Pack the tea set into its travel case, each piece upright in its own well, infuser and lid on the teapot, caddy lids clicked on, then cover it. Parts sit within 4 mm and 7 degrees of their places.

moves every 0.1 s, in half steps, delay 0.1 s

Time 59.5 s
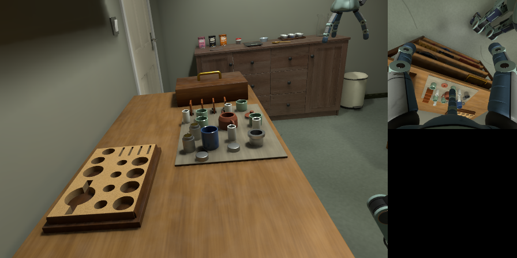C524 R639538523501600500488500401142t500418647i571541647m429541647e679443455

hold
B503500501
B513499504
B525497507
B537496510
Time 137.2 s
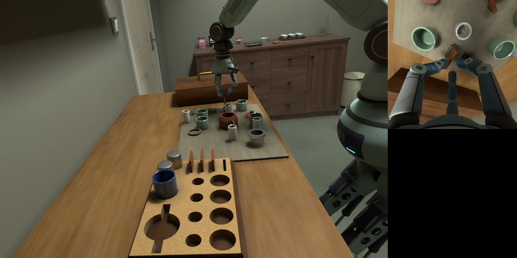C524 R523583528497600500400497502021t500482647i516509647m484509646e577467485

R498518499
R500524497
R500524500t500505500i495497500m504498500
R500520500
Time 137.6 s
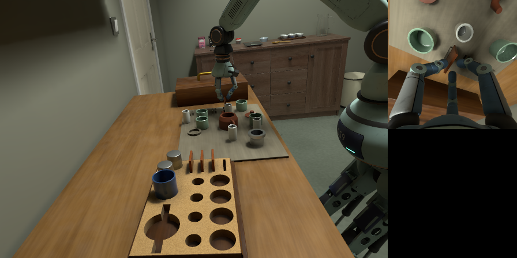C524 R523588528497600500400497502019t500482647i515509647m485509646e575469486

R500516500t500505500i495497500m504498500
R500510500t500505500i495497500m504497500
Rt500505500i495497500m504497500
R500500500t500499500i500499499m504497500
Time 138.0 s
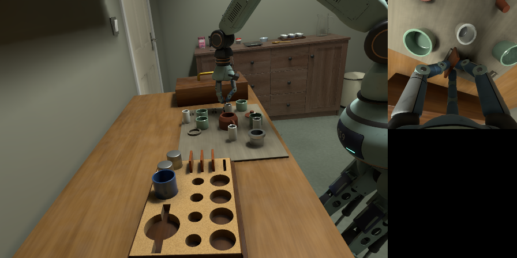C524 R523590528497600500400497502009t500488647i510507648m489507647e574471486

Rt500499499m505497499
R500498500m506496499
R500484500
R498466499t500505498i496498498m503497498
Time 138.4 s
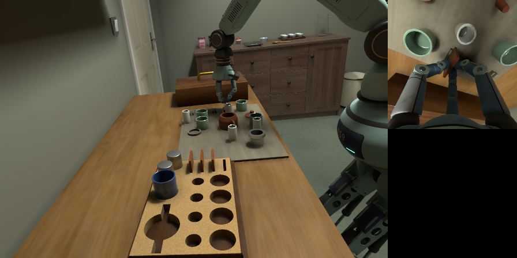C524 R523589528497600500400497502007t500485647i510506646m493505647e575470486

R499444492t500511495i489494494m508494493
R498428480t500515492i484491490m514491489
R495424456t500515492i486490491m514490489
R493428434i486491491
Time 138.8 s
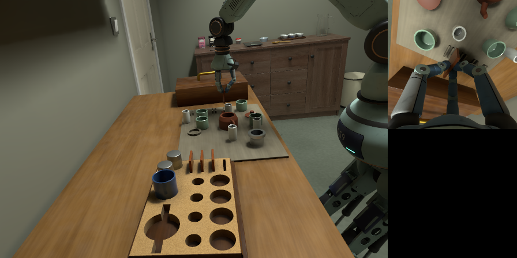C524 R522575523497600501400497502002t500488646i506505645m495504645e580462480

R491444417
R490458406499500502500
R490472400499502502500
R490482400
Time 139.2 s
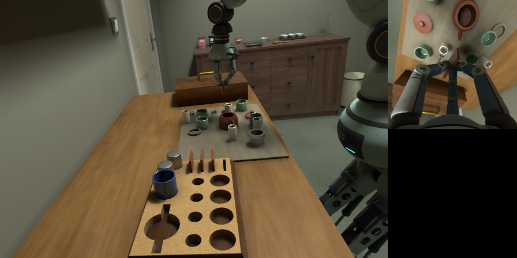C524 R520565503496600501400496502002t500488646i506505645m495504645e586454468

R489490397
R489496394
R491502396499502502500
R489504397
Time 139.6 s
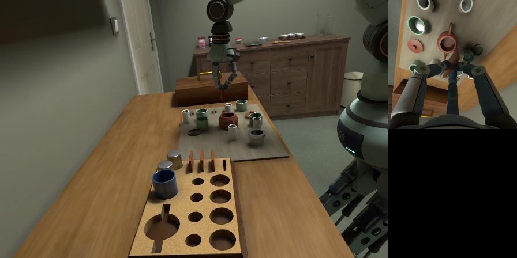C524 R518564480496600501400495503002t500488646i506505645m495504645e588451459

R489508397
R489512397m513489490
R489514397499502502500
R491516396
